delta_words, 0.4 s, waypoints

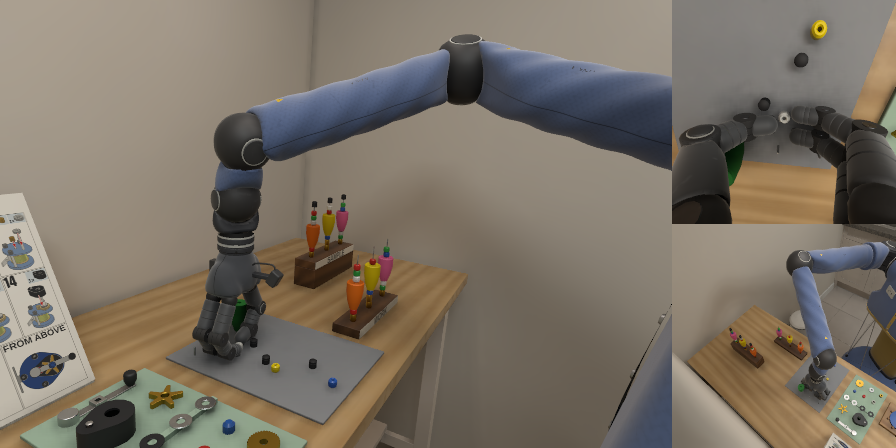R -149 391 689, 1 100 0, -39 0 -92, 15, tips 0 -19 158, 15 18 160, -15 18 160. Base. Camera 393, 2 22 97, 100 -7 0

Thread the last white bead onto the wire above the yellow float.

R down 1 close 11t500506500i500495500m500495500 B500500500
